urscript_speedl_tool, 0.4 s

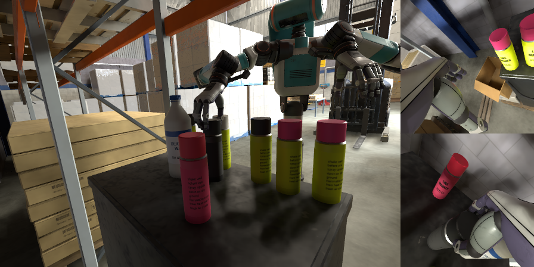R 31 102 606, 1 100 0, -72 0 -69, 53, tips 15 14 122, 21 81 123, 4 81 123, -12 76 120, -28 78 107. L 463 38 593, 0 100 0, 2 0 100, 93, tips 15 10 122, 21 -103 119, 4 -105 123, -13 -106 119, -28 -101 98. Camera 294, -1 21 98, 100 7 0

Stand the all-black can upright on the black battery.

speedl(in_tool([-0.002, 0.002, -0.040, -0.01, -0.01, 0.00]), a=5) # right
rq_move(153) # right
set_thumb([0.000, 0.004, -0.002]) # right
set_index([0.000, -0.005, -0.001]) # right
set_middle([-0.001, -0.006, -0.001]) # right
set_ring([0.000, -0.009, 0.000]) # right
set_little([0.000, -0.008, 0.002]) # right
speedl(in_tool([0.000, 0.000, 0.000, 0.00, 0.00, 0.00]), a=5) # left
rq_move(0) # left
set_thumb([0.000, 0.000, 0.000]) # left
set_index([0.000, 0.000, 0.000]) # left
set_middle([0.000, 0.000, 0.000]) # left
set_ring([0.000, 0.000, 0.000]) # left
set_little([0.000, 0.000, 0.000]) # left
